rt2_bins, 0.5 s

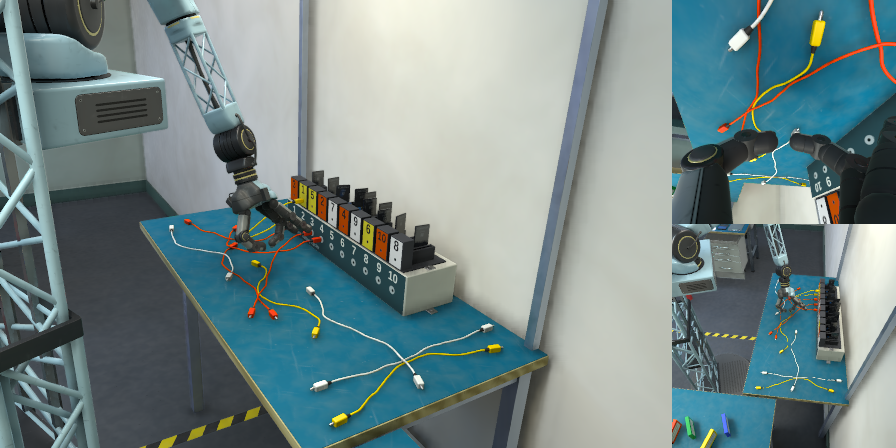R 577 59 903, 2 -39 -92, 100 -8 5, 13, tips 0 -20 158, 30 125 157, 0 17 160, -30 122 160. Camera -370 -868 1493, 74 56 -37, 61 -79 4

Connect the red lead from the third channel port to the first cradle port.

0 82 101 115 135 126 53 232 128 128 128 128 128 128 128 128 128 128 128 128
